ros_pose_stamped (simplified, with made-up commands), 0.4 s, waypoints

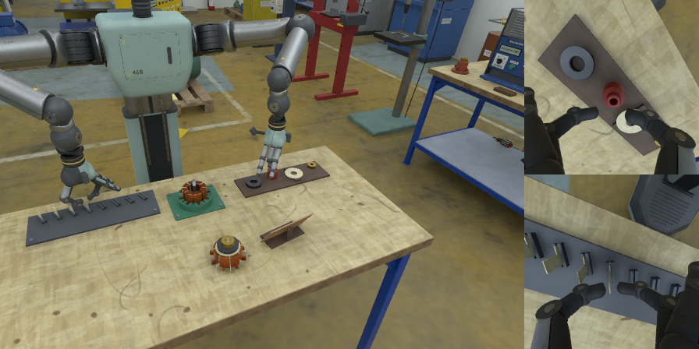R 415 -303 46, 0 -1 -100, -42 91 -1, 14, tips 0 -17 129, 23 103 129, 0 15 131, -23 100 132. L 473 333 76, 1 0 -100, -71 71 -1, 34, tips 0 27 129, 23 -103 129, 0 -25 131, -23 -103 129. Base. Camera 1402 -196 771, -73 38 -57, 43 90 5
right_pose: {position: {x: 0.4148, y: -0.3034, z: 0.0457}, orientation: {x: 0.216, y: -0.976, z: 0.004, w: 0.002}}
right_gripper: {position: 0.0139}
right_thumb: {thumb_x: 0.0000, thumb_y: -0.0169, thumb_z: 0.1285}
right_index: {index_x: 0.0230, index_y: 0.1025, index_z: 0.1291}
right_middle: {middle_x: 0.0000, middle_y: 0.0147, middle_z: 0.1306}
right_ring: {ring_x: -0.0230, ring_y: 0.0996, ring_z: 0.1318}
left_pose: {position: {x: 0.4726, y: 0.3331, z: 0.0762}, orientation: {x: -0.382, y: 0.924, z: -0.003, w: 0.004}}
left_gripper: {position: 0.0339}
left_thumb: {thumb_x: 0.0000, thumb_y: 0.0269, thumb_z: 0.1292}
left_index: {index_x: 0.0230, index_y: -0.1028, index_z: 0.1288}
left_middle: {middle_x: 0.0000, middle_y: -0.0247, middle_z: 0.1309}
left_ring: {ring_x: -0.0230, ring_y: -0.1029, ring_z: 0.1287}
base: {forward: 0.0000, left: 0.0000, turn_left: 0.000}

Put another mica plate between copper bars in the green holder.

right_pose: {position: {x: 0.4146, y: -0.3041, z: 0.0411}, orientation: {x: 0.216, y: -0.976, z: 0.004, w: 0.001}}
right_gripper: {position: 0.0006}
right_thumb: {thumb_x: 0.0000, thumb_y: -0.0109, thumb_z: 0.1286}
right_index: {index_x: 0.0230, index_y: 0.1030, index_z: 0.1286}
right_middle: {middle_x: 0.0000, middle_y: 0.0064, middle_z: 0.1307}
right_ring: {ring_x: -0.0230, ring_y: 0.1025, ring_z: 0.1289}
left_pose: {position: {x: 0.4723, y: 0.3330, z: 0.0763}, orientation: {x: -0.382, y: 0.924, z: -0.003, w: 0.004}}
left_gripper: {position: 0.0336}
left_thumb: {thumb_x: 0.0000, thumb_y: 0.0272, thumb_z: 0.1287}
left_index: {index_x: 0.0230, index_y: -0.1031, index_z: 0.1283}
left_middle: {middle_x: 0.0000, middle_y: -0.0246, middle_z: 0.1310}
left_ring: {ring_x: -0.0230, ring_y: -0.1025, ring_z: 0.1283}
base: {forward: 0.0001, left: 0.0001, turn_left: 0.000}
